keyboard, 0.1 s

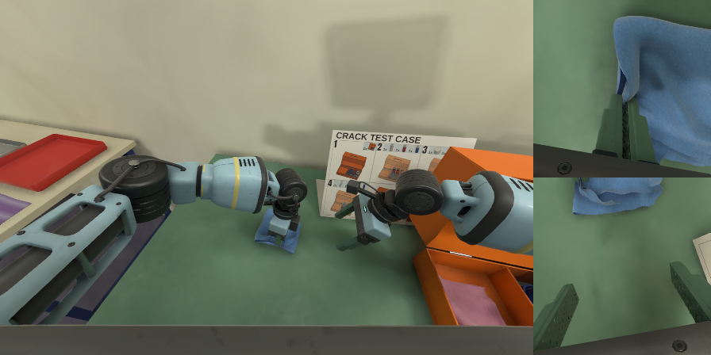R 208 450 255, -42 90 11, 23 -1 97, 90. L 38 523 261, -9 98 -19, 38 21 90, 3. Base. Head 0 44. Camera 550, 0 70 72, 100 0 0

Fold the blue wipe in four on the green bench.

L> d1 r1 s2 x1
